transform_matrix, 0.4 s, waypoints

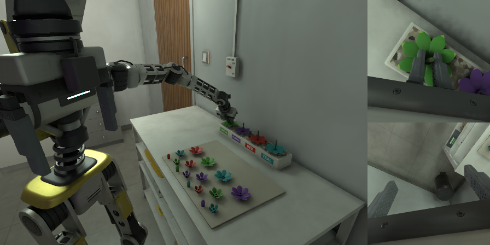R 349 -203 450, 0 0 -100, 0 100 0, 110. L 406 732 84, 19 51 -84, 94 -34 0, 13. Base. Camera 583 -373 583, -37 83 -41, 92 38 -5
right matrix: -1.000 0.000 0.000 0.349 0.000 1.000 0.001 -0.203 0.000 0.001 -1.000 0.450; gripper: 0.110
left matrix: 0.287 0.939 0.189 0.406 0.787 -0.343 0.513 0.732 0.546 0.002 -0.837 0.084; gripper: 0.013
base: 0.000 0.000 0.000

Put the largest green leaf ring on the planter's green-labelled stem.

left matrix: 0.287 0.939 0.189 0.406 0.787 -0.344 0.513 0.732 0.547 0.002 -0.837 0.084; gripper: 0.025
